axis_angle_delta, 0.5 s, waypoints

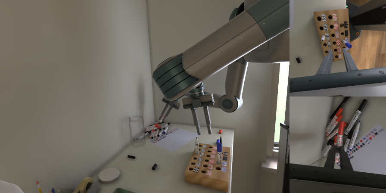R 513 -462 104, 53 2 -85, -84 15 -52, 15. L 312 -26 190, -16 12 -98, -92 34 20, 35. Base. Camera 476 742 530, 12 -97 -21, -99 -11 -8

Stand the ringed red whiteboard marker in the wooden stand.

right position: -4.0 14.6 1.7; rotation: -0.11 -0.58 0.81 59.9; gripper: 0.9
left position: 7.3 -3.5 1.9; rotation: 0.28 0.21 0.94 42.7
base: 0.0 0.0 0.0
